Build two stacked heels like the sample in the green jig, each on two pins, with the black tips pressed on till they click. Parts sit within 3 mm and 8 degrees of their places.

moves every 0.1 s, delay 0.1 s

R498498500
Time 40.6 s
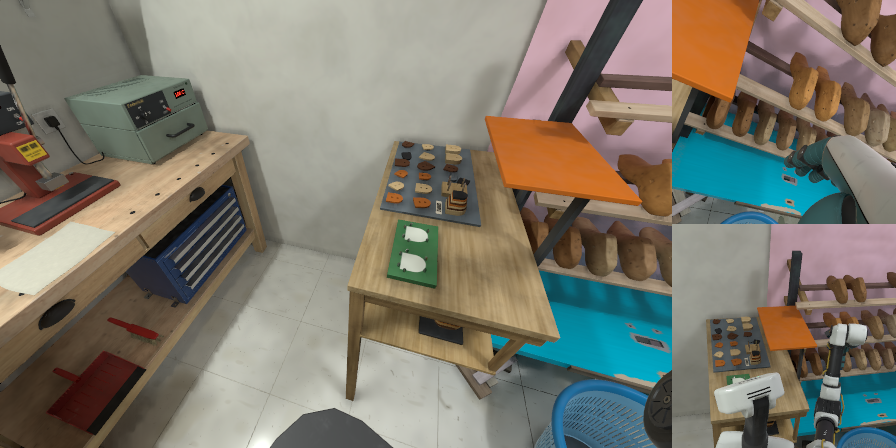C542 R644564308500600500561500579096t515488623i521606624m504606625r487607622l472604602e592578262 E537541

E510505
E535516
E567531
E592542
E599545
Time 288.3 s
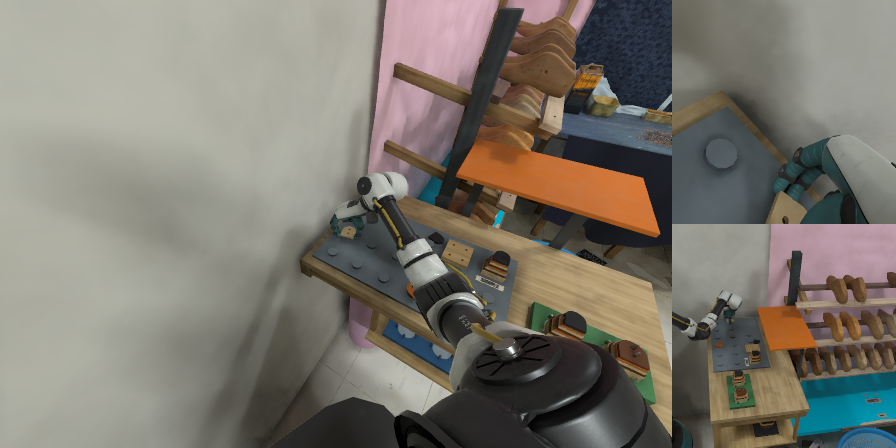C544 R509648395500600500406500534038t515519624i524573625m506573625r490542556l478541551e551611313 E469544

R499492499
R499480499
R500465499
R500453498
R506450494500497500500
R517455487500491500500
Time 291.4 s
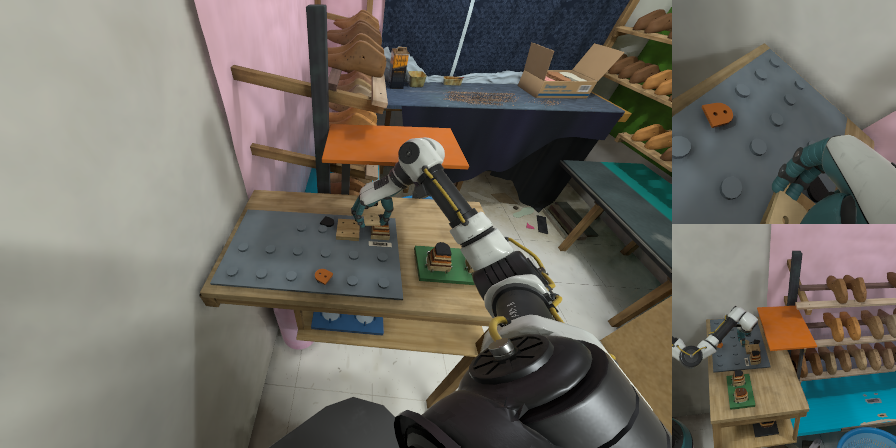C544 R525624384500600500400500503038t514519624i524573625m507573625r489543556l478542551e575597314 E469544

B500500424
B500500431
B500500437
B500500446
B500500457
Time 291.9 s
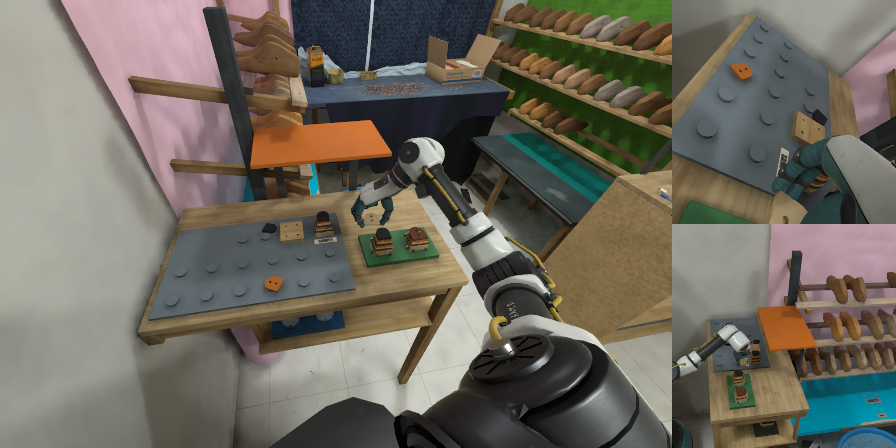C544 R525624384500600500400500504038t514519624i524573625m507573625r489543556l478542551e575597314 E469544

B500500467
B500500478
Rt502512498m499494498 B500500488
hold
hold
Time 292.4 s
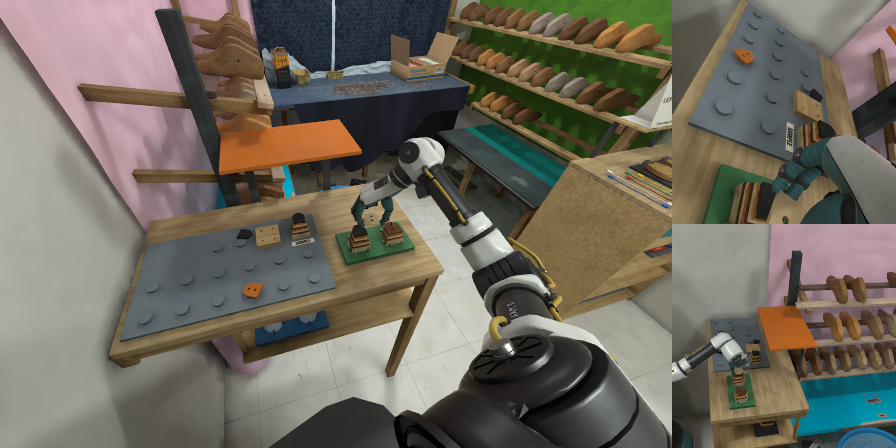C544 R525624384500600500400500504038t515519624i524573625m506573625r489543556l478542551e575597314 E469544

hold
hold
R507498501500497500500
R515498504500493500500t500508499i500496500m501496499
R524498508500488500500
R530499511500486500500
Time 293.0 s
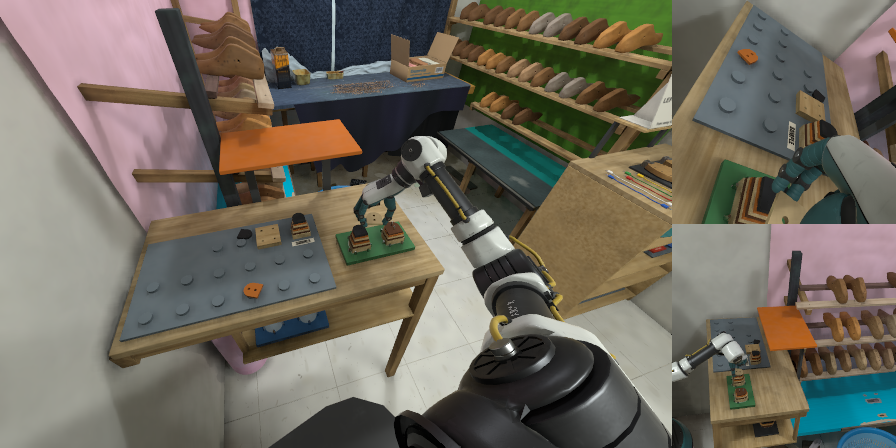C544 R529624385500600500400500497039t515519624i524573625m506573625r489543556l478542551e574595316 E469544

R531499511500485500500i499496499r500500501
R529499510500486499500
R522498507500489499500t500511499i499495499
R514498503500493499500m499495499
R507498500500496499500t501512498r500500499
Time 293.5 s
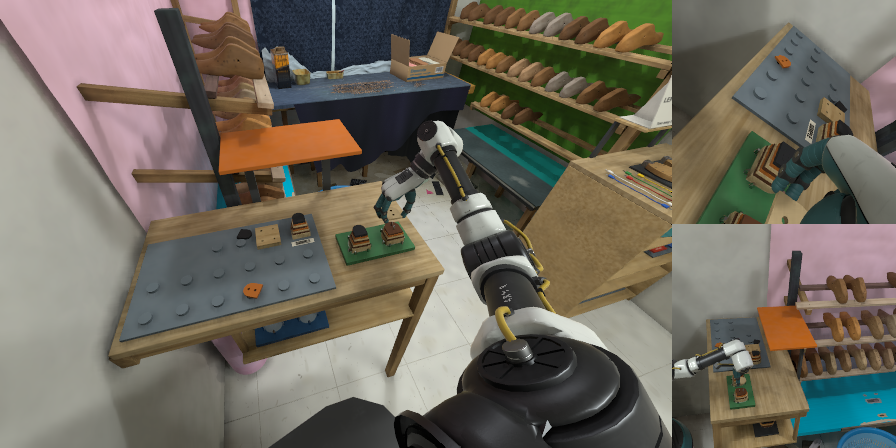C544 R543624390500600500403500475039t515519624i524573625m507573625r490543556l478542551e568590322 E469544

Ri499494499m500494499
hold
hold
hold
R500498498
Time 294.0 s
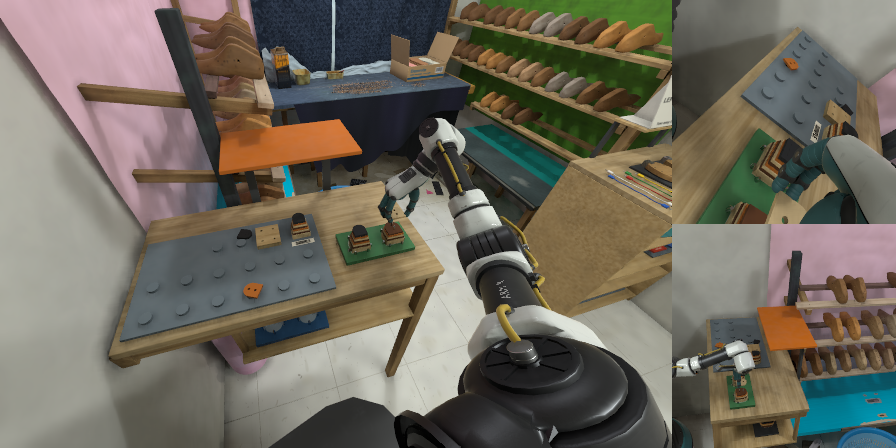C544 R544624390501600500404501473038t515519624i524573625m506573626r490543556l478542551e567590323 E469544

hold
R501498498
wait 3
R499508498501500501500
R499519497502500501500
R500523497502500501500
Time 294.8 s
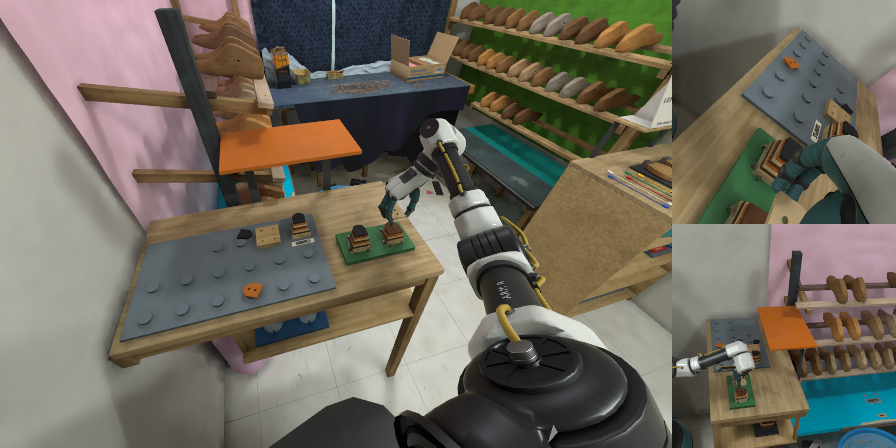C544 R544627391500600501404500473038t515519624i524573625m506573626r490543556l478542551e568591322 E469544

R500518498502500501500
R500513498
R499509498
R499504498
hold
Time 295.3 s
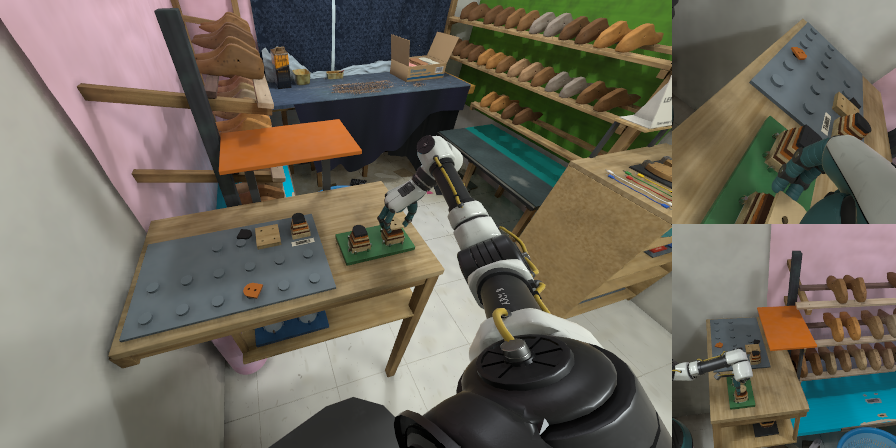C544 R544635390499600502404500472038t515519624i524573625m506573626r490543556l478542551e568594320 E469544

hold
R500498498
hold
R500500498
R500504498
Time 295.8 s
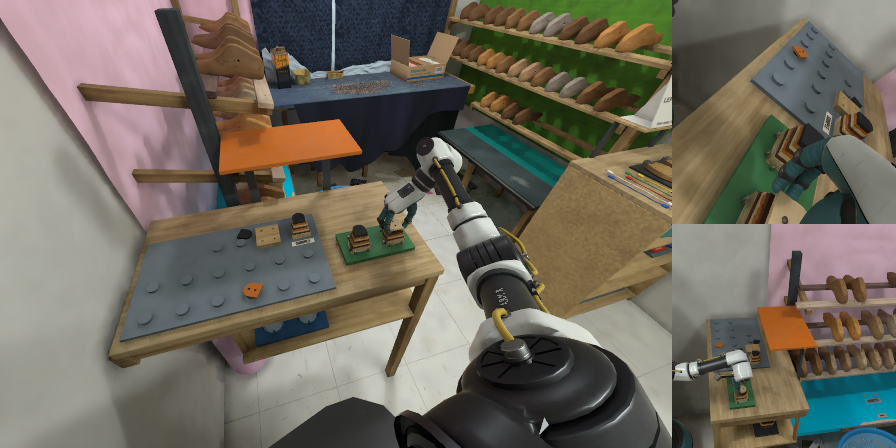C544 R545636390499600503404500473038t515519624i524573625m506573626r490543556l478542551e568594320 E469544

R500505498t500506499i500497499m500497499
Rt500499500i500499500m500499500
R500499498t500498500i500502500m500502500
Rt500497500i500505500m500505500
Rt500494500i500508500m500509500r500499502l500499501
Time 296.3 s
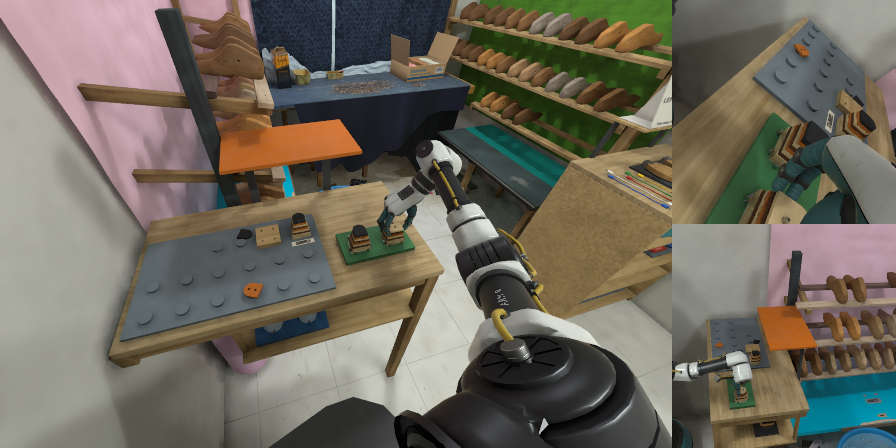C544 R545638390499600503404500473043t515517624i524575625m506575625r490543556l478542551e568594320 E469544

Rt500495500r501497503l501498505
Rt500497500m500503500r500498506l501499503
Rr500499504l501499505
Rr500500503l501499504
Rt500501500r500500502
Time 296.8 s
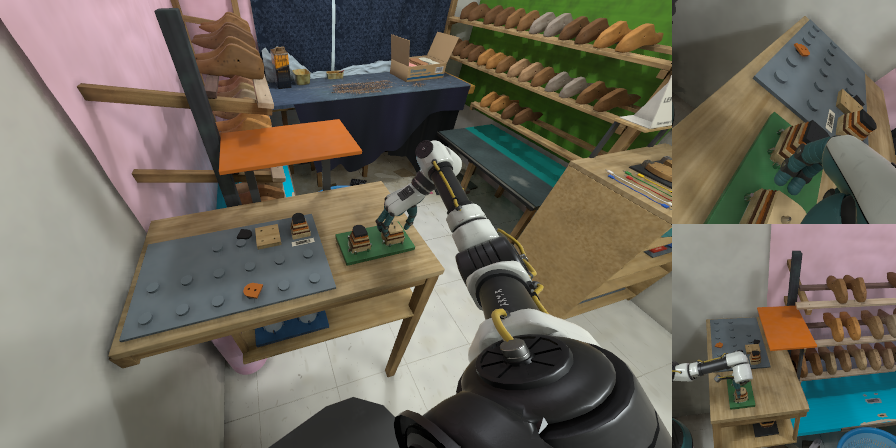C544 R545638390499600503404500473054t515512624i524581625m506581625r490540562l479540557e568594320 E469544

Rr500500502l500500502
Rr500500502
Rr500500502l500500501
R499496498r500500502
R499485498
R497475496500501500500t500498500i500502500m500502500
R483474490500505500500
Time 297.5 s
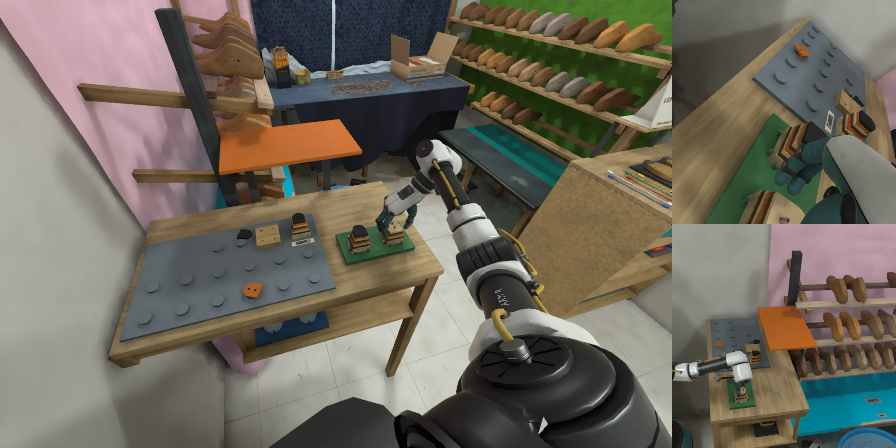C544 R545634390499600503404500473054t515513624i524581625m506581625r490540566l478539559e569593320 E469544

R465481482500509500500
R453489475500512500500
R449495473499513500500
R447498473499514501500
R447499474499514501500
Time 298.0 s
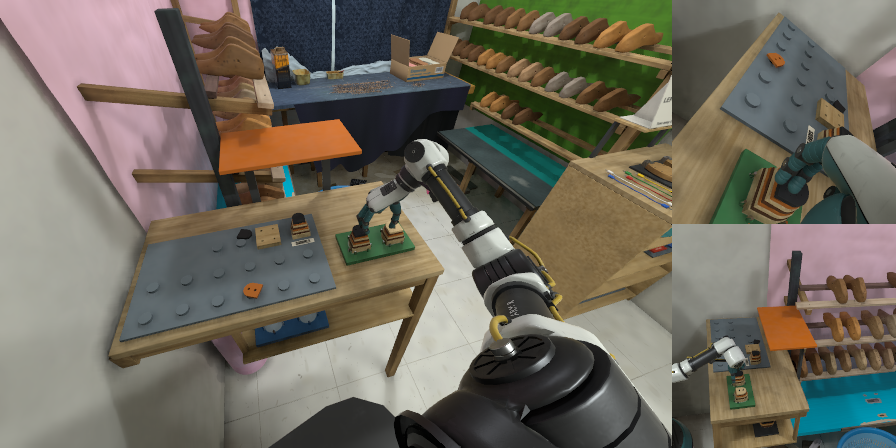C544 R525628381500600502401501490057t515511624i524583625m506583625r490540566l478539559e574600312 E469544

R447499474500514501500
R448498474500513500500
R448498474500513500500
R448498474499513500500
R447499474499514500500
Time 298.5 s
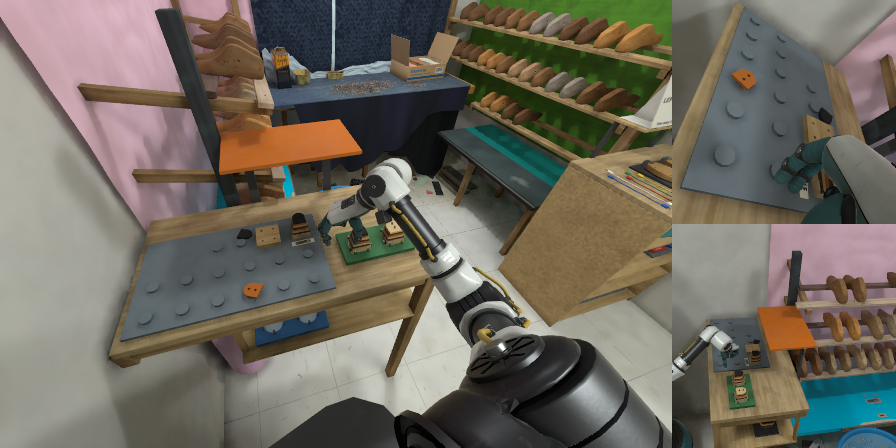C544 R499628368500600502401500514057t515511624i524583625m506583625r490540566l478539559e556617305 E469544

R448499475500513500500
R450498476500513500500
R454498476500512500500
R464498481500509500500
R476499487500506499500
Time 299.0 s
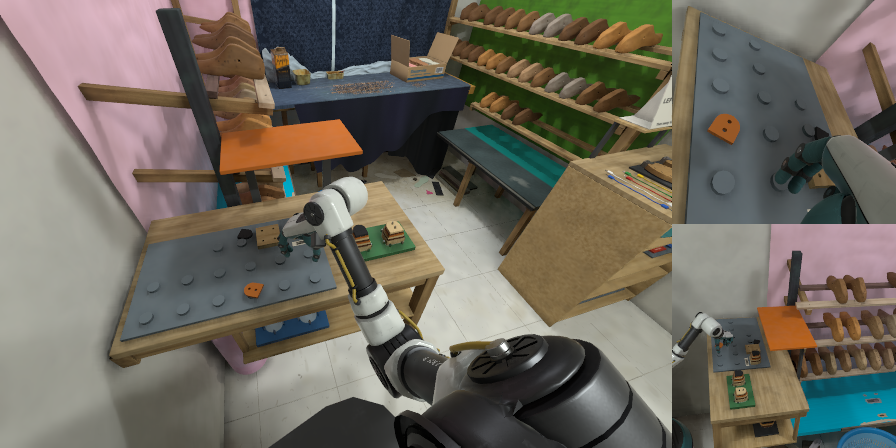C544 R475628357499600500407499536057t515511624i524583625m506583625r490540566l479539559e519627290 E469544

R488499493
hold
hold
hold
hold
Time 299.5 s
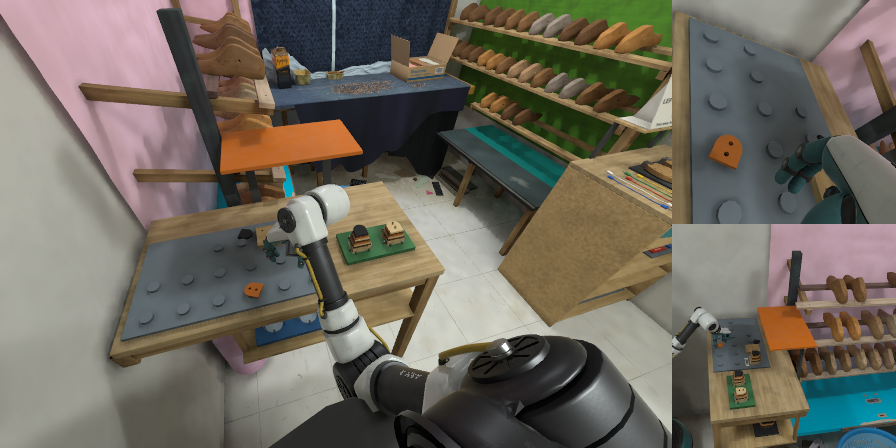C544 R470628355500600500408500539057t515511624i524583625m506583625r490540566l479539559e513626288 E469544

hold
hold
R499499500
hold
hold
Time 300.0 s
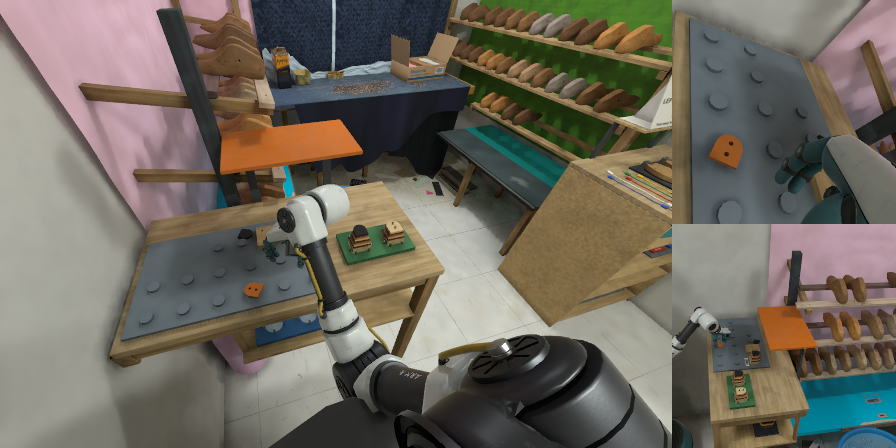C544 R470628355500600500408500539057t515511624i524583625m506583625r490540566l479539559e513626288 E469544

hold
B500500501
B500500510
B500500528
B500500545
B500500555
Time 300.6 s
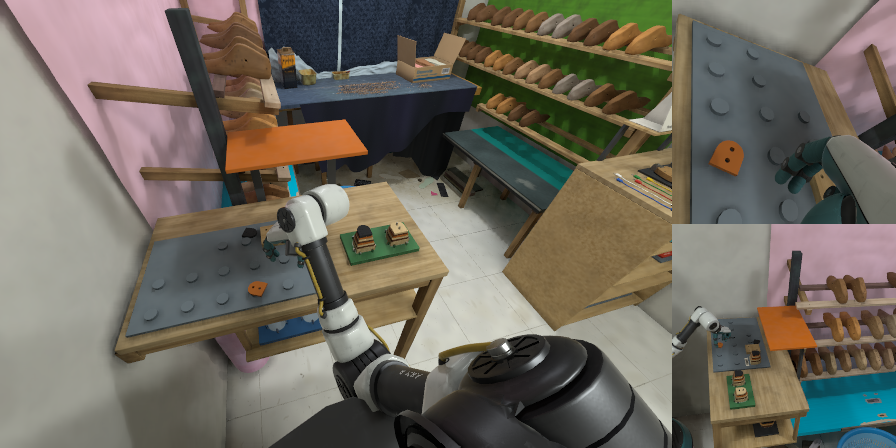C544 R470628355500600500408500539057t515511624i524583625m506583625r490540566l479539559e511626288 E469544

B500500555
B500500546
B500500530
hold
hold
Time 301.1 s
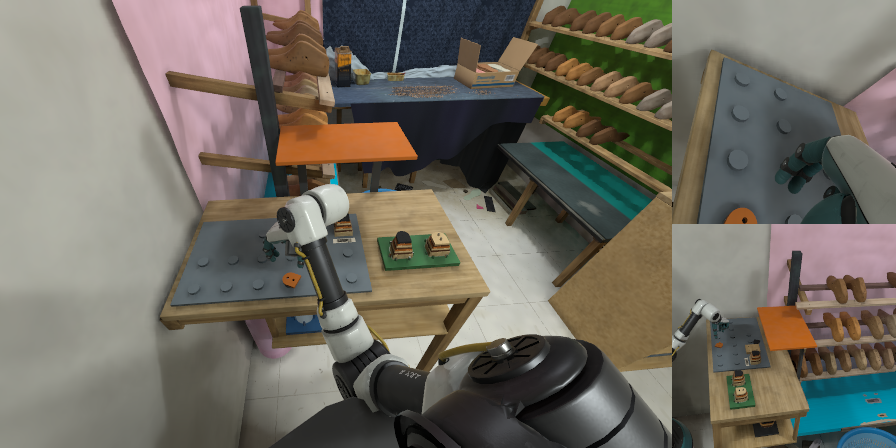C544 R470628355501600500408500539057t515511624i524583625m506583625r490540566l479539559e513626288 E469544

hold
hold
hold
hold
R499508499
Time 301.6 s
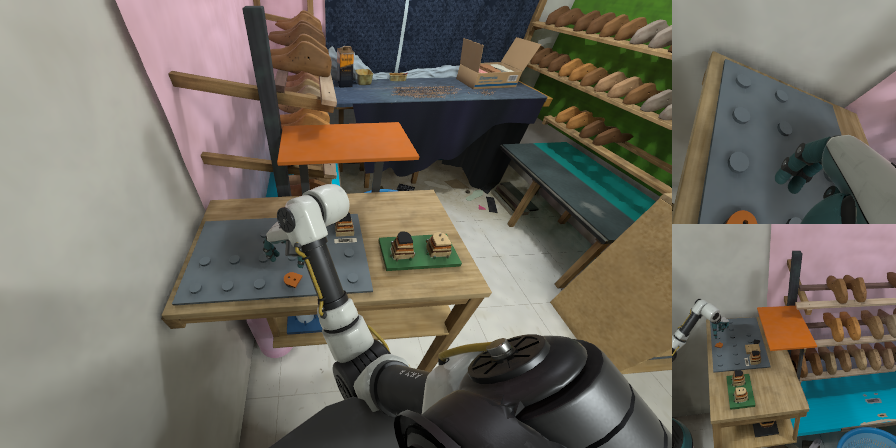C544 R470628355500600500408500539057t515511624i524583625m506583625r490540566l479539559e513626288 E469544

R500517499
R501527499
R501531499
R500530498
R499524498
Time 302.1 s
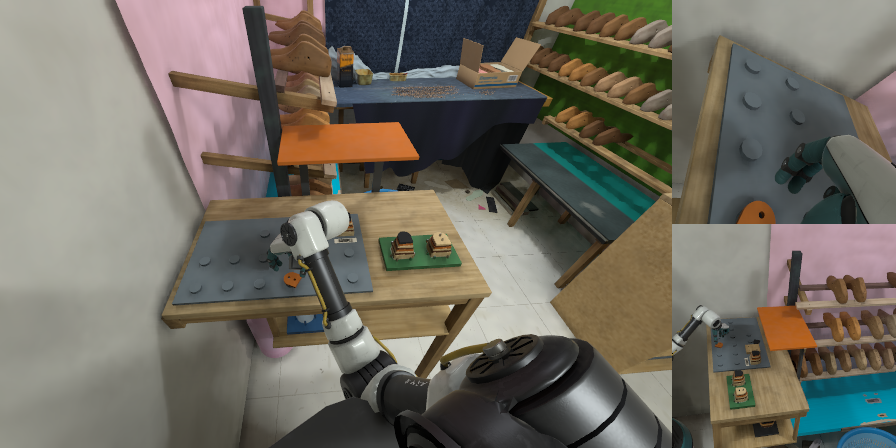C544 R470642355501600500408501539057t515511624i524583625m506583625r490540566l479539559e517629282 E469544

R499519499
R499516499500501500500
R500508499
hold
hold
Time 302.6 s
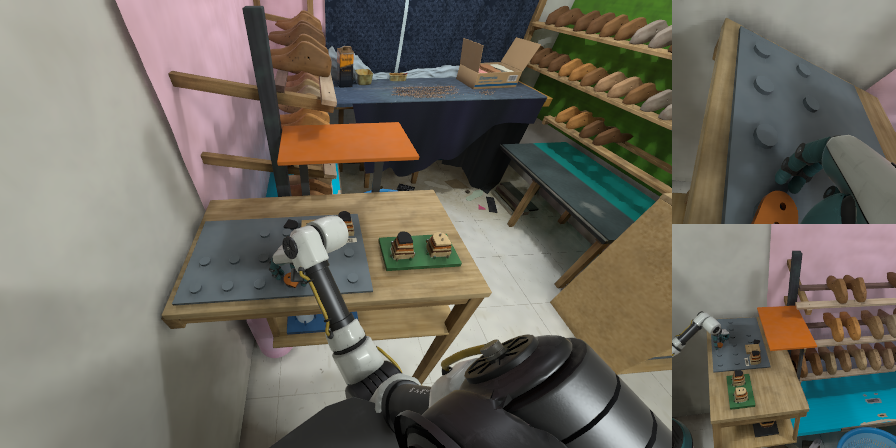C544 R470648355500600500408500540057t515511624i524583625m506583625r490540566l479539559e518631280 E469544

Rt500506500i500494500m500494500
R499499499t500512500i500488500m500488500
Rt500512500i500488500m500488500
Rt500501500i499499500m500499500
Rt501505499i499499500m500499499r500500499l500500499
Rt501510498i499497499m500497498r500500497l501500497
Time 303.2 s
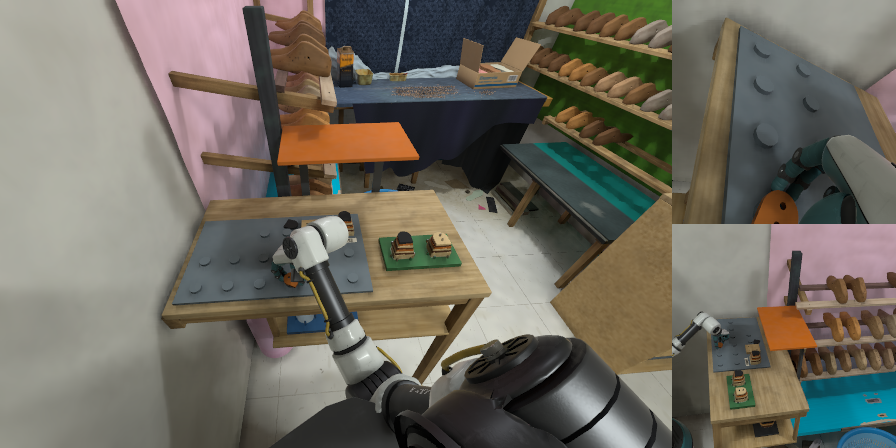C544 R470648355500600500408500540041t515518625i524574626m506575626r490540566l478539559e518631280 E469544

Rt501511498i500495499m500495498
Rt500511498i500493499m500493498r500500497l501501497
Rr500500497
Ri499494499l500500498
Rr500500497l500500498
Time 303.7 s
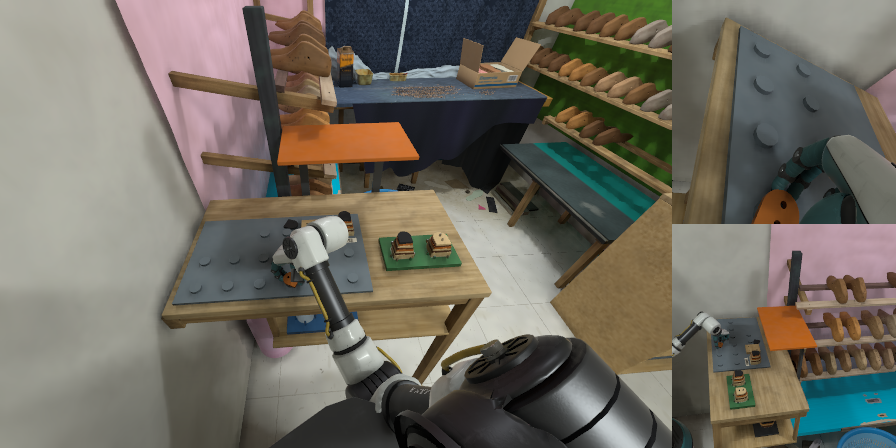C544 R470649355500600500408500540038t515521624i524573625m507574625r490540561l479540555e518631280 E469544

hold
R499492499t501511498m500494499r500501497l500501498
R500481499
R499467499
R499456499r499501499l500501498
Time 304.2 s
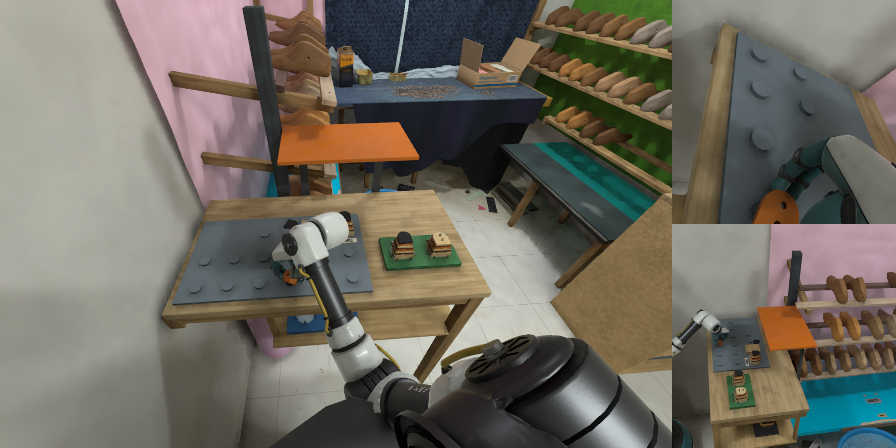C544 R470642355500600500408500540038t515520624i524573625m507574625r490541557l479541552e517630282 E469544

R503450502500501500500
R509451507500504500500
R520463515500508500500r500502499
R532479523500513500500
R540493529500516500500
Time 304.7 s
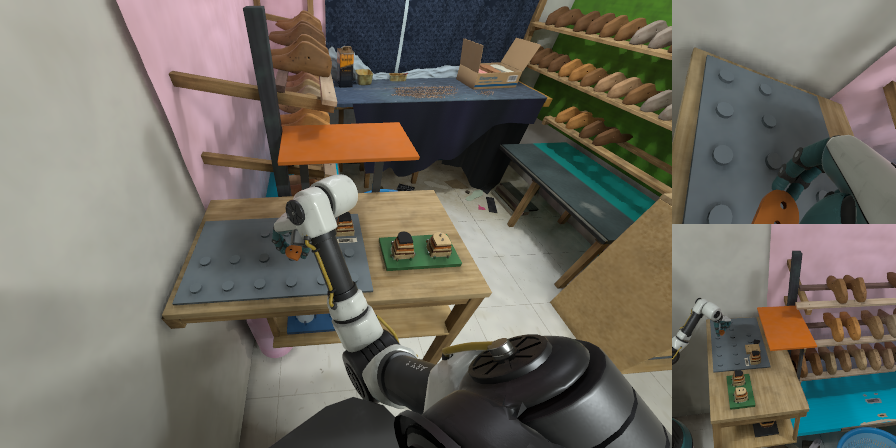C544 R478623361500600500413500550038t515520624i524573625m507574625r490543556l478542551e522625295 E469544

R543498531500517500500
R542499531500517500500
R541498530500517500500
R541498530500517500500
R542498531500517500500
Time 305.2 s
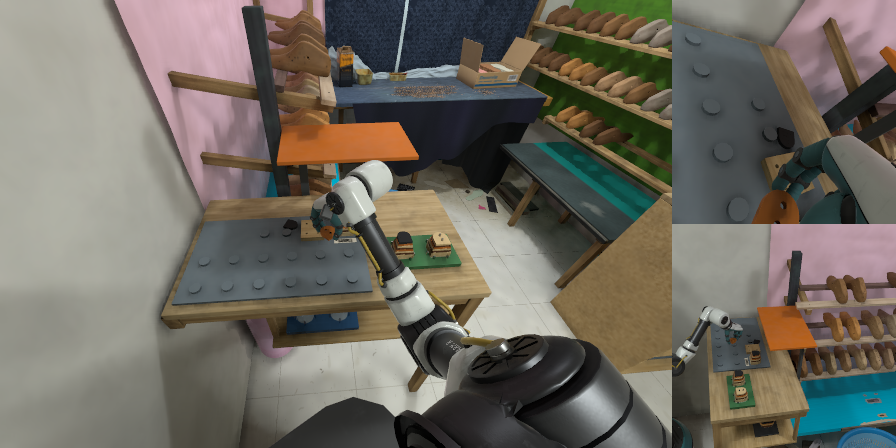C544 R499623377500600500432500573038t515520624i524573625m507574625r490543556l478542551e548620303 E469544

R542499532501518500500
R542499531501518500500
R540498529501517499500
R537498527500515499500
R531498523500513500500
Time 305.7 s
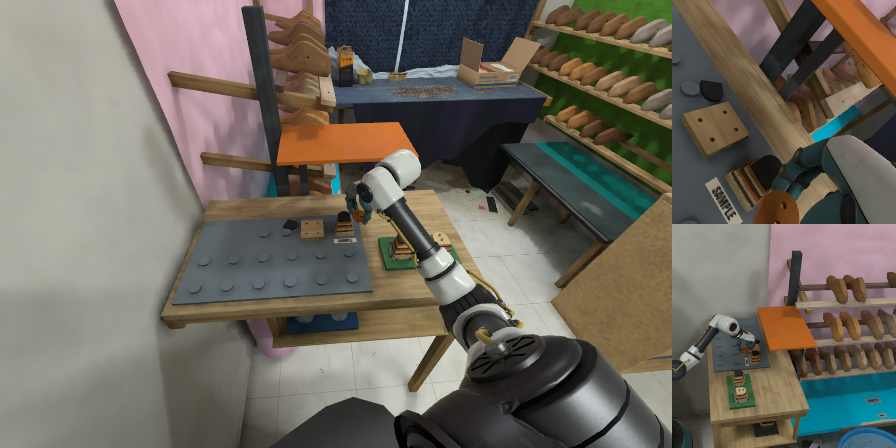C544 R521623393500600499456501590038t515520624i524573625m507574625r490543556l478542551e564611308 E469544

R522498517501509500500
R513498509501505499500
R505498503
R501498499500501500500
R499498499
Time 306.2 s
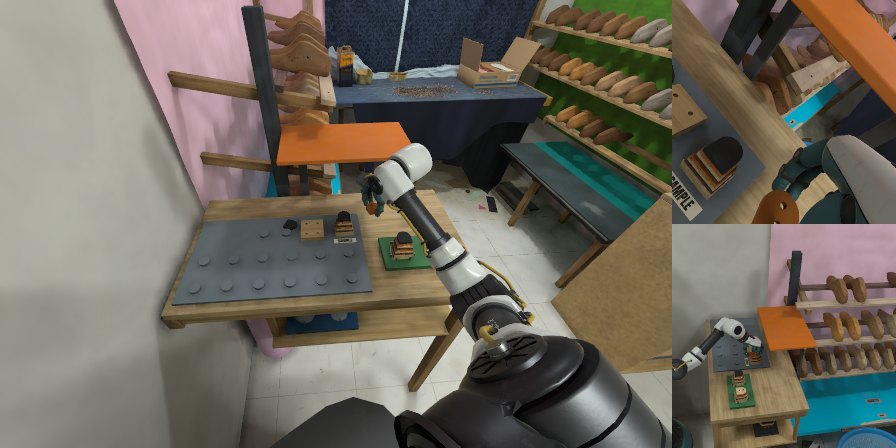C544 R527623398500600500465500594038t515520624i524573625m507574625r490543556l478542551e566608309 E469544

hold
B500500499
B500500490
B500500474
B500500457
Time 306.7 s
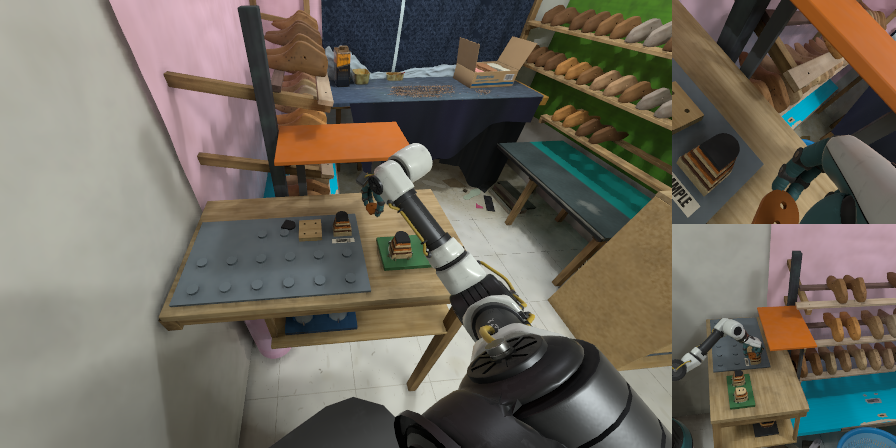C544 R527623398500600499465501594038t515520624i524573625m507574625r490543556l478542551e567608309 E469544

B500500444
B500500436
B500500434
B500500440
B500500451
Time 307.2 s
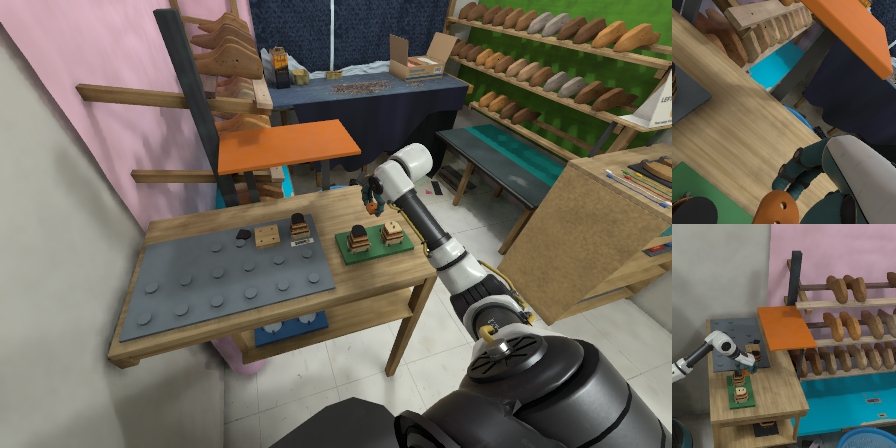C544 R527623398500600500465500594038t515520624i524573625m507574625r490543556l478542551e566608309 E469544

B500500469
B500500487
R499499499500500499500
hold
hold
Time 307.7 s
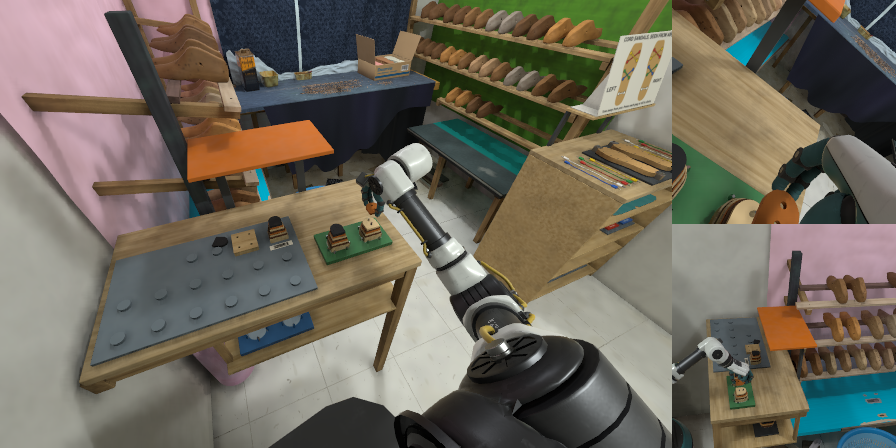C544 R527623398501600500465501594038t515520624i524573625m507574625r490543556l478542551e566608309 E469544

hold
R499500499
R498510499
R497520500500499500500
R497524500
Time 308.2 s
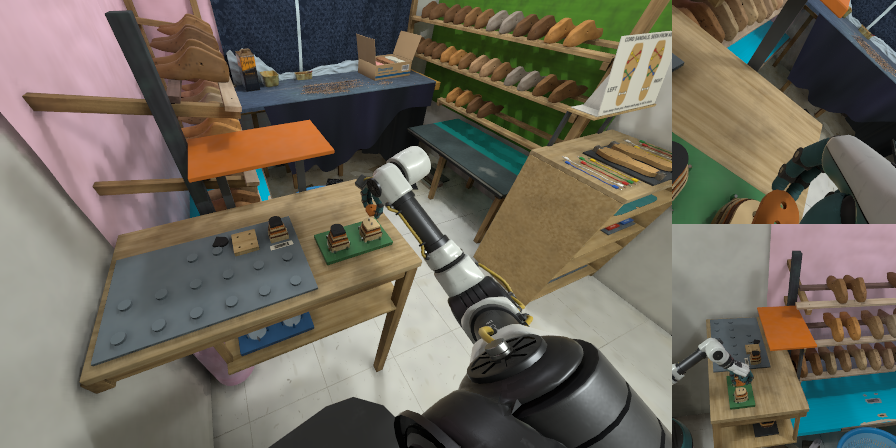C544 R527627398501600499464501593038t515520624i524573625m507574625r490543556l478542551e565610308 E469544

R497522500
R498516500
R499511499
hold
R500501499
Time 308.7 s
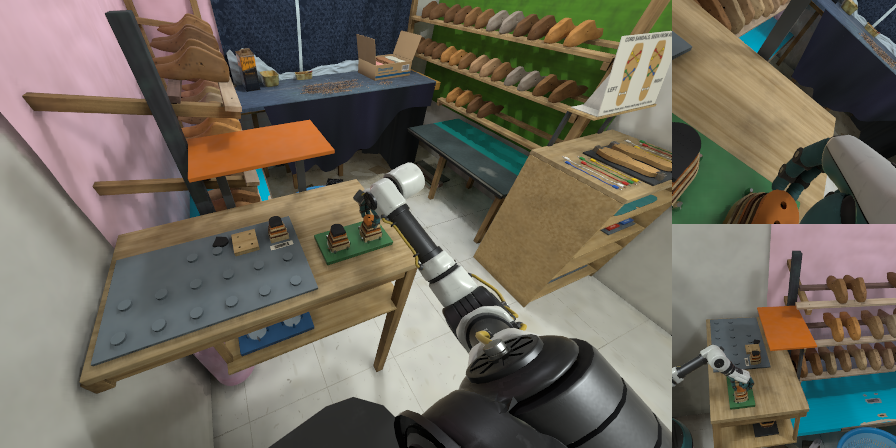C544 R526636398501600499464501593038t515520624i524573625m507574625r490543556l478542551e563613306 E469544

hold
R499498499
hold
hold
hold
R500497499
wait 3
